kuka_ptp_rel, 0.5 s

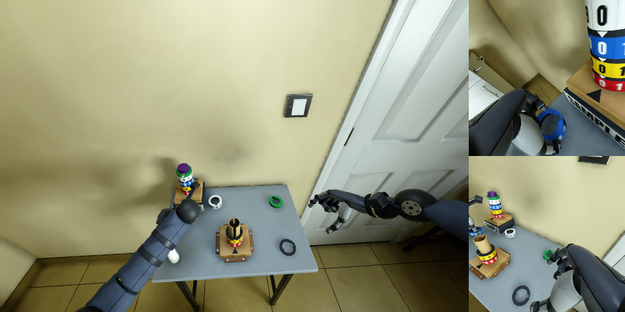R joints 35 90 -59 120 100 -26 14, 423 -288 186, -10 49 -87, 98 21 0, 51, tips 15 2 124, 15 91 126, 6 44 75, -10 41 66, -22 39 59. L joints 21 16 -38 97 -14 -107 107, 514 202 33, 17 -5 -98, -26 -96 0, 35, tips 15 -12 124, 15 -81 126, 6 -44 69, -10 -40 61, -21 -40 55. Torso joints 744. Base. Camera 135 -5 685, 76 -4 -64, -6 -100 0

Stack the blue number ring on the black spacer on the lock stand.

R: PTP_REL {A1 0.01, A2 -0.04, A3 0.02, A4 -0.01, A5 -0.07, A6 -0.04, A7 0.07}
R: GRIP(50.0)
L: PTP_REL {A1 0.05, A2 5.33, A3 -3.79, A4 8.75, A5 5.44, A6 4.24, A7 -10.66}
L: GRIP(20.4)
L: SET_middle({middle_x 0.0, middle_y -0.6, middle_z -5.3})
L: SET_ring({ring_x 0.1, ring_y 0.1, ring_z -3.1})
L: SET_little({little_x -0.5, little_y -1.6, little_z -3.1})
